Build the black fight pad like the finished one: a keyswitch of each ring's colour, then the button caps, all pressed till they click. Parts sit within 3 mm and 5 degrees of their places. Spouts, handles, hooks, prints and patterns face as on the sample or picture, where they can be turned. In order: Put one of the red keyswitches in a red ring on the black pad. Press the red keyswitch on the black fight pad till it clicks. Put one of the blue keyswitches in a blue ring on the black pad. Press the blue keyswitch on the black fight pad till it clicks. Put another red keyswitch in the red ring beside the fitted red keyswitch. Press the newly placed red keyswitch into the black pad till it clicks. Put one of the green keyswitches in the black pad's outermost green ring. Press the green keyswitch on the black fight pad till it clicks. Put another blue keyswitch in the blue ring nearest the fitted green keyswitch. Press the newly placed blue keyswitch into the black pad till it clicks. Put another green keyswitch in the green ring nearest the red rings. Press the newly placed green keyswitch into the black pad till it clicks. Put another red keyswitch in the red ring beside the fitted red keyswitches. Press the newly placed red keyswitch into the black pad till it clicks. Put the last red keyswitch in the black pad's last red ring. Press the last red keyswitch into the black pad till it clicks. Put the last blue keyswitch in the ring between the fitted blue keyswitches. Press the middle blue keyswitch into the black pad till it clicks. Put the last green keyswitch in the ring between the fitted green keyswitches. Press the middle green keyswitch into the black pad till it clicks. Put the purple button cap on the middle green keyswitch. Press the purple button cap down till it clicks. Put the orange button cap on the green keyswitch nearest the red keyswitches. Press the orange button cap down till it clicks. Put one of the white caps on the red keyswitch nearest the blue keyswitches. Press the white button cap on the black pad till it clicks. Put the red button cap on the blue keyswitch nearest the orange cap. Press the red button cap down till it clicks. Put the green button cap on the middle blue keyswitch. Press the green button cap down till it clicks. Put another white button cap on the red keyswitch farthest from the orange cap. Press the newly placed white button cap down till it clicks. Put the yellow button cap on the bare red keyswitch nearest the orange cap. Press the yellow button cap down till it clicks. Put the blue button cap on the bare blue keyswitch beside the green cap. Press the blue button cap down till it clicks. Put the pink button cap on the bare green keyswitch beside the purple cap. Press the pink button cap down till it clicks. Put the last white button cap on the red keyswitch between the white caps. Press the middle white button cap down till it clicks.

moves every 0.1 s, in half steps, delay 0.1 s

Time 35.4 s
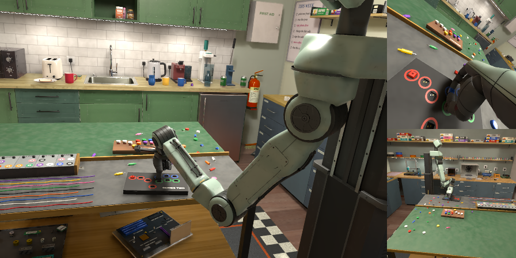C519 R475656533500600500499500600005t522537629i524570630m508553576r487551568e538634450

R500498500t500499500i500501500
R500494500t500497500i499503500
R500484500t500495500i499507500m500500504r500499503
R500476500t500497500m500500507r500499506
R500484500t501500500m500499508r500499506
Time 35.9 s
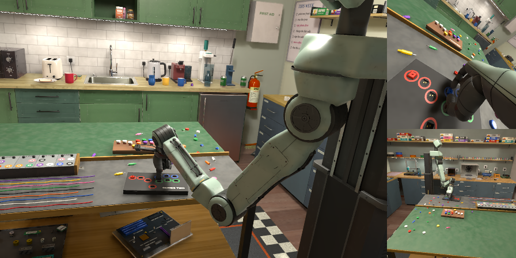C519 R475654533500600500499500600012t522533628i524575630m508553579r487550569e537634451

Rt500502500i500502500m500500507r500499507
Rm500500505r500499506
Rm500500504
R500498503r500500502
R500498518497500500500r500500501
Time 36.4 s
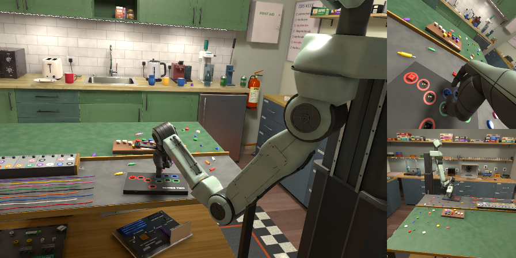C519 R475653533500600500499500600012t522534629i523578630m508552589r487548579e536633451

R496500531
R497506524
R499514507
R500520500
R501528498
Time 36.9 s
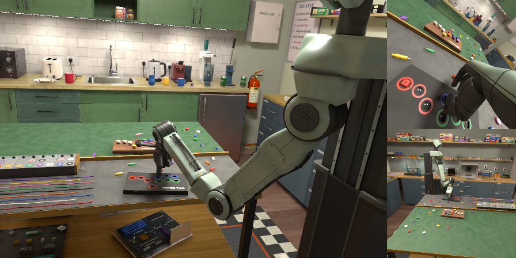C519 R474654538500600498499502600011t522535628i523578630m508552589r487548579e536632454

R501538498t501499502
R501546498
R502546501t501498504
Rt502497505
R502542504t502496506
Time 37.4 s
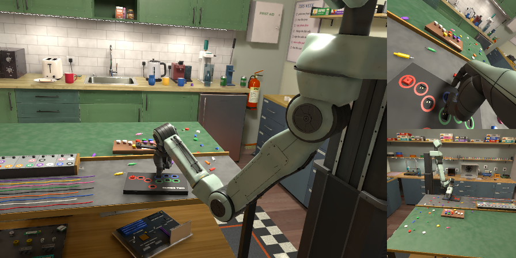C519 R474655537498600498499502600009t521538623i523578630m508552589r487548579e536632453

Rt502495507
R500536506t502494508
R500510506t502493509
R501482508t502493509
R511472518500510497500t501493508
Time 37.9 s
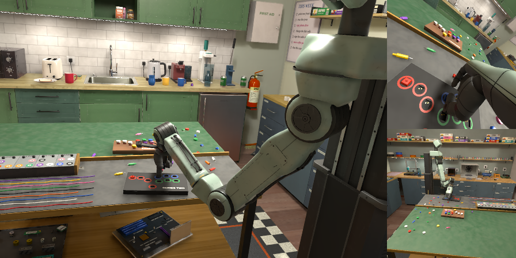C519 R475654538499600497499503600013t523533630i523578630m508552589r487548579e536632454

R527468529503522500500t500496504
R541478538503530500500t499503497
R547492549501532498500t499505495
R549500556501534498500
R549502556501534498500
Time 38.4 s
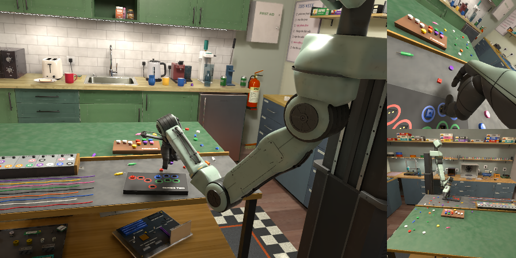C519 R485649549499600499526502597013t523534629i523578630m508552589r487548579e534627461

R550500555501534498500
R552498553501536498500
R549498553503534500500
R546504551501530498500
R537514540501526498500
